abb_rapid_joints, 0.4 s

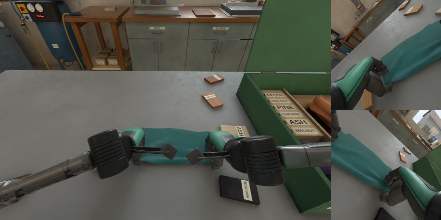R joints 118 58 -127 143 -144 71 -81, 405 -140 825, 3 0 -100, 100 0 3, 35, tips 15 22 124, 21 71 126, 4 72 125, -12 72 122, -27 74 109. L joints 47 42 -59 137 18 -98 68, 418 80 826, 4 0 -100, -100 0 -4, 35, tips 15 -22 124, 21 -72 125, 4 -71 125, -13 -72 122, -28 -74 109. Torso joints 190. Base. Head 0 32. Camera 173 0 1240, 73 0 -68, 0 -100 0
T_ROB_R: MoveAbsJ [118.4,57.9,-126.9,143.1,-143.6,71.0,-81.0], vmax, fine, tool0;
T_ROB_R: g_MoveTo 34.6;
T_ROB_R: Set_thumb [15.0,21.9,124.4];
T_ROB_R: Set_index [20.9,71.5,125.7];
T_ROB_R: Set_middle [4.1,71.5,125.1];
T_ROB_R: Set_ring [-12.3,72.2,121.6];
T_ROB_R: Set_little [-27.5,73.7,108.9];
T_ROB_L: MoveAbsJ [47.4,41.8,-58.6,136.6,18.0,-97.7,68.2], vmax, fine, tool0;
T_ROB_L: g_MoveTo 34.8;
T_ROB_L: Set_thumb [15.0,-21.7,123.8];
T_ROB_L: Set_index [20.9,-71.8,125.4];
T_ROB_L: Set_middle [3.7,-71.2,125.2];
T_ROB_L: Set_ring [-12.6,-72.1,121.7];
T_ROB_L: Set_little [-27.8,-73.7,109.4];
Set_torso [189.9];
Set_base [0.0,0.0,0.0];
Set_head [-0.1,32.1];

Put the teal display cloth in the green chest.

T_ROB_R: MoveAbsJ [122.2,58.2,-126.6,143.8,-138.3,70.8,-82.7], vmax, fine, tool0;
T_ROB_R: g_MoveTo 34.8;
T_ROB_R: Set_thumb [15.3,21.4,124.1];
T_ROB_R: Set_index [21.0,71.8,125.7];
T_ROB_R: Set_middle [4.1,70.9,125.1];
T_ROB_R: Set_ring [-12.2,72.3,121.5];
T_ROB_R: Set_little [-28.1,73.6,109.6];
T_ROB_L: MoveAbsJ [48.7,41.0,-56.9,137.6,20.7,-100.5,67.6], vmax, fine, tool0;
T_ROB_L: g_MoveTo 35.2;
T_ROB_L: Set_thumb [14.9,-21.7,124.2];
T_ROB_L: Set_index [20.8,-72.3,125.0];
T_ROB_L: Set_middle [3.9,-70.4,125.1];
T_ROB_L: Set_ring [-12.5,-72.4,121.4];
T_ROB_L: Set_little [-28.3,-73.6,109.4];
Set_base [-0.1,0.0,0.0];
